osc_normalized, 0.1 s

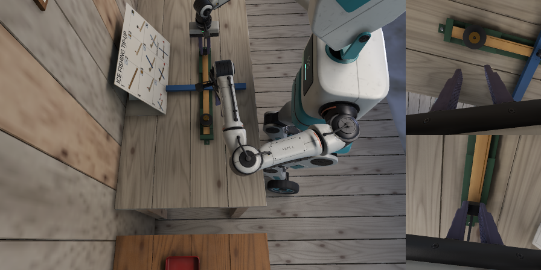R 553 -240 57, 0 0 -100, 99 17 0, 21. L 430 100 122, 0 0 -100, 53 -85 0, 46. Base. Camera 389 613 1074, 10 -37 -92, -99 -16 -4

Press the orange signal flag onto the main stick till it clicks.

[-0.001, 0.000, -0.017, 0.000, 0.000, 0.000, 1.00, 0.000, 0.000, 0.000, 0.000, 0.000, 0.000, 0.28, 0.000, 0.000, 0.000]
